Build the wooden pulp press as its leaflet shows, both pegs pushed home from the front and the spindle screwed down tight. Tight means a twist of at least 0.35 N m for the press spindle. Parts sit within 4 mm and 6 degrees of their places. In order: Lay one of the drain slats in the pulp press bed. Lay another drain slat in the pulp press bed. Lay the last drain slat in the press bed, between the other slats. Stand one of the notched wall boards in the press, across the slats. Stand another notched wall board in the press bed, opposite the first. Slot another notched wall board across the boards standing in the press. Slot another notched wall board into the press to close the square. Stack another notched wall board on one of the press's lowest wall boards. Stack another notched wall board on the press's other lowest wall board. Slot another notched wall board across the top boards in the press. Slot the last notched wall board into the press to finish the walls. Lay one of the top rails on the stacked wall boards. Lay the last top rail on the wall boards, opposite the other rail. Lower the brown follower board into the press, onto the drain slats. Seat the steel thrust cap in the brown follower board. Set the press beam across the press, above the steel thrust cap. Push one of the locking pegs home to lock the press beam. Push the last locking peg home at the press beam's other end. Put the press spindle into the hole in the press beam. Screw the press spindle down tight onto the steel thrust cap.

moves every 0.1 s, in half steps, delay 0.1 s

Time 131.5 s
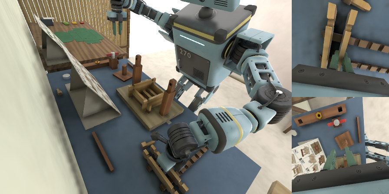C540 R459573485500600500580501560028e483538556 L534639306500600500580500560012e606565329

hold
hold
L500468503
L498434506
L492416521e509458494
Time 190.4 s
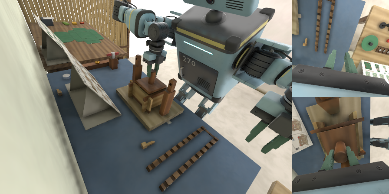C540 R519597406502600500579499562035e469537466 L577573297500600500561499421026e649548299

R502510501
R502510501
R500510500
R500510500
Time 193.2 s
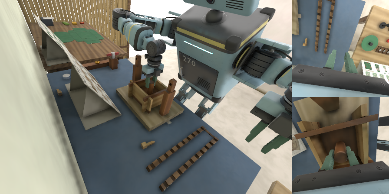C540 R519614407502600500579499562035e468547465 L577573297500600500561499421026e649548299

R500510500
R500510500
R500508500
R500498500
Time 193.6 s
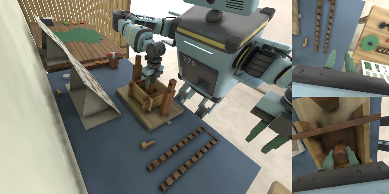C540 R519616407501600500579499562035e468548464 L577573297500600500561500421026e649548299

hold
hold
R500500500
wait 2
R500500500500500500513
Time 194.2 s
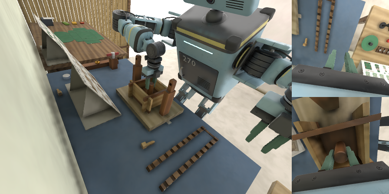C540 R519616407502600500579499562035e468548464 L577573297500600500561499421026e649548299

hold
hold
hold
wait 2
R499466502
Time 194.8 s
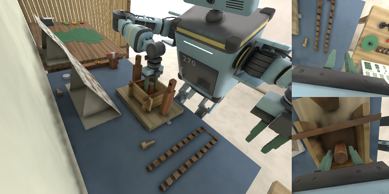C540 R519616407502600500579499562048e468548464 L577573297500600500561499421026e649548299

R492432504
R475416514
R462420521500502500500
R459442522500514500500
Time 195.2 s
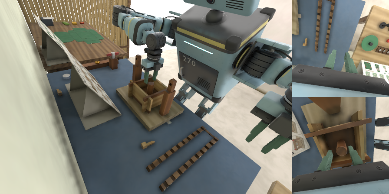C540 R515602409501600500579499562048e468540472 L577573297500600500561500421026e649548299

R464466518500528500500e502480541
R469480514500534500500e502486534
R470484513500536500500e502492531
R471484516500536500500e503494530
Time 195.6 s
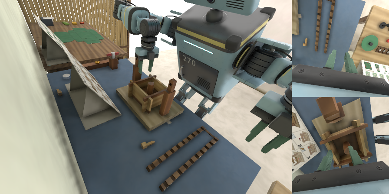C540 R507594412501600499590499544048e468537481 L577573297500600500561500421026e649548299

R471482516500536500500e504492528
R472482514500536500500e504490528
R472484514500536500500
R472484514500534500500
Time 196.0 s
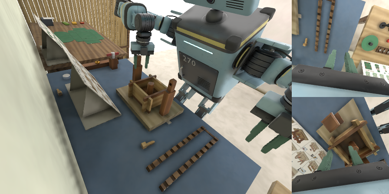C540 R501590416501600499599499517048e469535488 L577573297500600500561500421026e649548299

R471484516502534501500
R472482514502536501500
R472482514500536500500
R472484514500534500500
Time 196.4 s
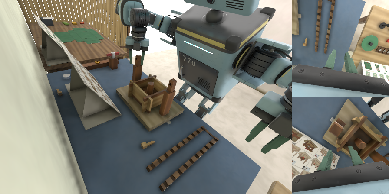C540 R495587419501600499599499490048e470534493 L577573297500600500561500421026e649548299

R471484516500534500500
R471484516500536500500
R471482516500536500500e507492520
R472482514500534500500e508488516
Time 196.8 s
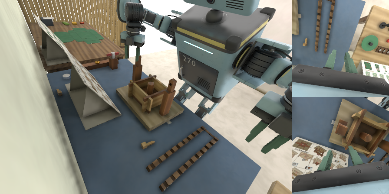C540 R488583422501600499593499463048e471533498 L577573297500600500561500421026e649548299

R472484514500536500500
R474484515502536501500
R472484514502536501500
R472484514500534500500
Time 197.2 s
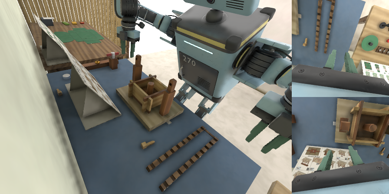C540 R481579425500600499577500436048e472532502 L577573297500600500561500421026e649548299

R471484516500534500500
R470486517500536500500
R471488516500536500500
R471490516500536500500
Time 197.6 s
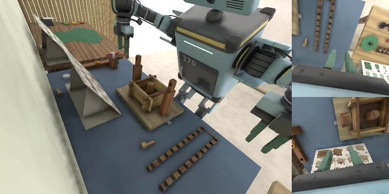C540 R475576429500600499560499420048e473533506 L577573297500600500561500421026e649548299

R468492516502534501500e506494512
R468494516502534501500e506494512
R469494514500536500500e504498511
R468496516500536500500
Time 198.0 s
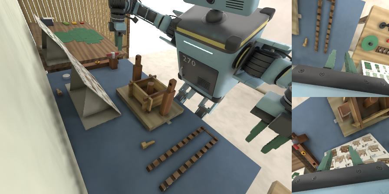C540 R468574432500600500536500407048e474532508 L577573297500600500561500421026e649548299

R468496516500534500500
R470498517500534500500
R468500519500536500500
R467500518500536500500
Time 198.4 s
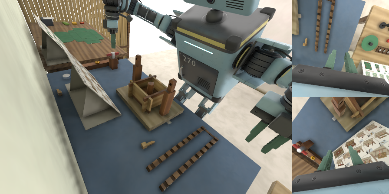C540 R461573436500600500509500400048e475533511 L577573297500600500561500421026e649548299

R468500516501536498500
R469500514501534498500
R468502516502534501500
R468502516502536501500
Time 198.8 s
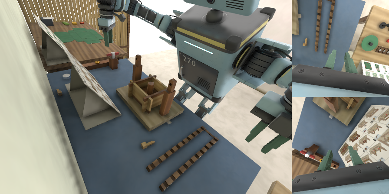C540 R454573439501600500482500402048e475534512 L577573297500600500561500421026e649548299

R470500517500536500500
R470500517500534500500e504496505
R468500516500534500500
R468498516500536500500
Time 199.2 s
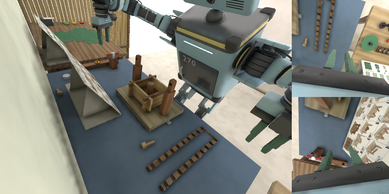C540 R447574443501600500456501410048e476534513 L577573297500600500561499421026e649548299

R468500516500536500500
R468502516502534501500
R470500517502534501500
R468500516500536500500
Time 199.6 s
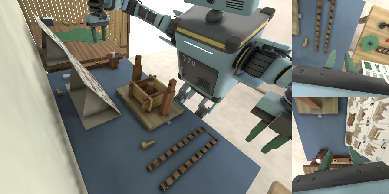C540 R440574446501600501433501426048e476534513 L577573297500600500561499421026e649548299

R472500514500532500500
R484500508500518500500
R493500502500506500500
hold
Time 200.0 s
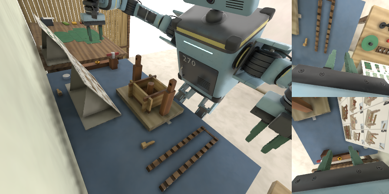C540 R435574449501600501420501440048e475534512 L577573297500600500561499421026e649548299

hold
hold
B503496500
B509490500
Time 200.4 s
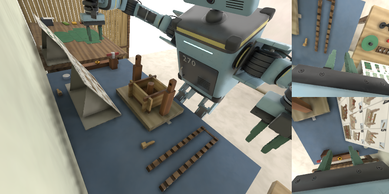C540 R435573449501600501420501440048e475534512 L577573297500600500561500421026e648548300

R497502500 B515482500
B520476500
B523472500
B526469500
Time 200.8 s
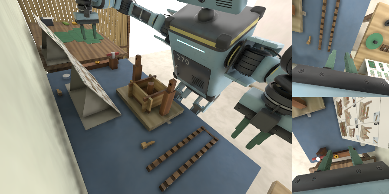C540 R422574452501600501420501440048e462534515 L564573301500600500561500421026e636548303

B527468500
B526468500
B524471500
B520475500
